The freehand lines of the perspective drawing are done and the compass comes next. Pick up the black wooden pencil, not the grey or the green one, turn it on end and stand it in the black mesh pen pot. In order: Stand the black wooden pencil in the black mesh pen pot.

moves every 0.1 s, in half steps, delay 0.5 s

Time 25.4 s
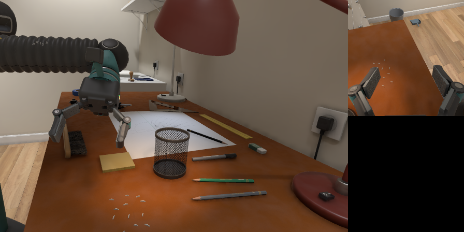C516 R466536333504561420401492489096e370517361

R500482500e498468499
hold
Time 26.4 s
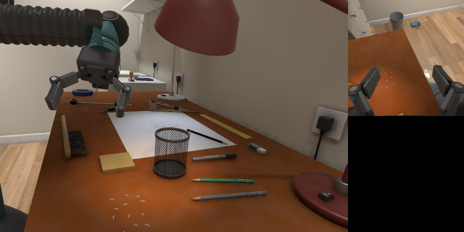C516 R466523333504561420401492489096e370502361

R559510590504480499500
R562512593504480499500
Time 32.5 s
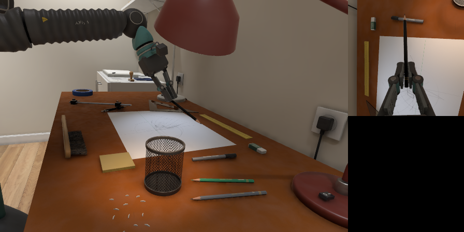C516 R499528406552585492423542453007e385504370

R517454440531524506500
R513460441531524506500
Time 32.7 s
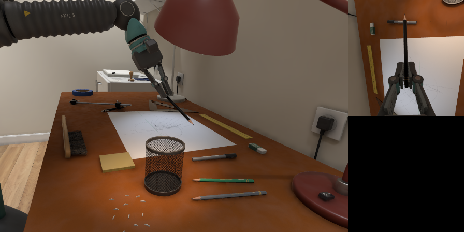C516 R496524400552586498420547464007e380503367

R505466443532522504500
R498472447532522502500
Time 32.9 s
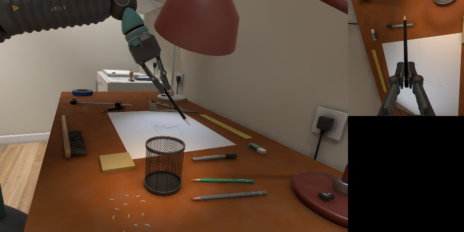C516 R495519395550586503416550478007e380503365

R491478451531524500500
R490482453531524500500
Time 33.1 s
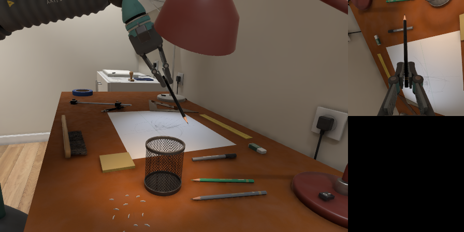C516 R497513388549587508413549491007e383503364

R488484454531524500500
R488488456532524502500
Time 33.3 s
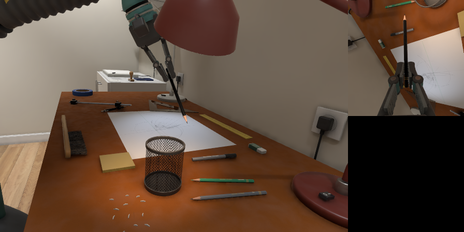C516 R498509382548587514412548504007e386504363

R488490456530522502500
R491490457528518503500
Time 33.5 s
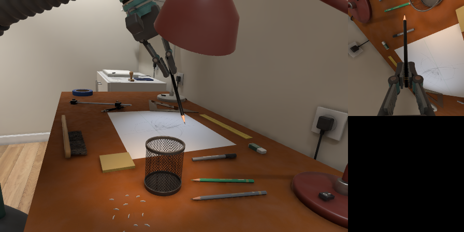C516 R498506376548585521413546517007e386504361

R494492462522514505500
R499494471516510504500
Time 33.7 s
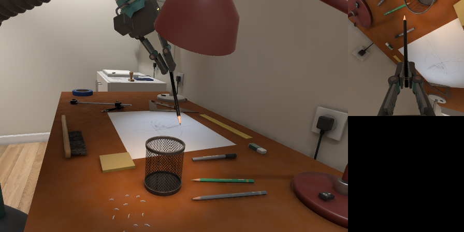C516 R497504371551582526415543530007e383503360

R500496484509506502500
hold
